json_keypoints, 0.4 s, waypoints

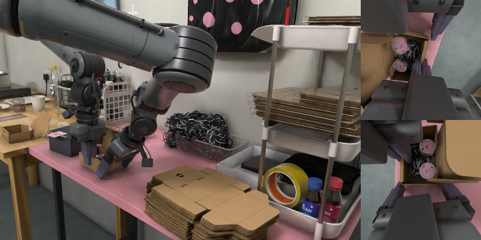R 432 -55 20, -9 56 -82, 99 15 0, 94. L 396 12 37, 0 0 -100, -100 1 0, 7. Base. Camera -92 -762 415, 74 62 -27, 65 -76 3
{"right": {"points": [443.3, -122.6, 118.2, 376.3, -63.8, 19.7, 488.6, -46.3, 19.4]}, "left": {"points": [395.9, 12.1, 157.4, 382.6, 12.6, 37.4, 409.3, 12.3, 37.4]}, "base": [0.0, 0.0, 0.000]}

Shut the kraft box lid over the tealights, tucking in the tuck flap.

{"right": {"points": [429.8, -117.2, 117.3, 373.5, -47.4, 19.5, 487.0, -48.6, 19.1]}, "left": {"points": [395.7, 11.9, 147.7, 383.6, 12.3, 27.8, 407.5, 12.1, 27.7]}, "base": [0.0, -0.1, 0.000]}
